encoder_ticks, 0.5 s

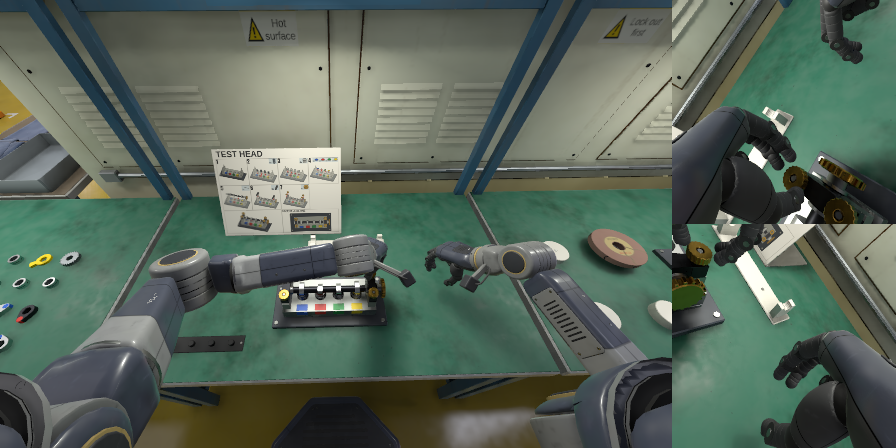R joints 88 53 -95 102 64 -58 -19, 446 -291 112, 0 0 -100, 86 50 0, 40, tips 15 20 124, 24 74 126, 6 74 126, -10 40 66, -21 39 60. L joints 7 58 -87 90 28 -71 56, 451 -106 130, 0 1 -100, -87 50 0, 24, tips 15 -27 124, 23 -67 125, 6 -67 125, -10 -40 66, -21 -39 60. Torso joints 653. Base. Camera 111 -3 711, 66 -1 -75, -2 -100 0
3048,2648,965,3205,2772,1392,1836,40,15,20,124,24,74,126,6,74,126,-10,40,66,-21,39,60,2131,2709,1058,3075,2367,1244,2685,24,15,-27,124,23,-67,125,6,-67,125,-10,-40,66,-21,-39,60,653,0,0,2048

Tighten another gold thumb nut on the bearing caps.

3048,2648,965,3205,2773,1393,1835,40,15,20,125,23,74,125,6,74,125,-10,40,66,-22,39,59,2132,2708,1057,3076,2366,1246,2684,14,15,-32,124,23,-62,125,6,-62,125,-10,-40,66,-21,-39,59,653,0,0,2048
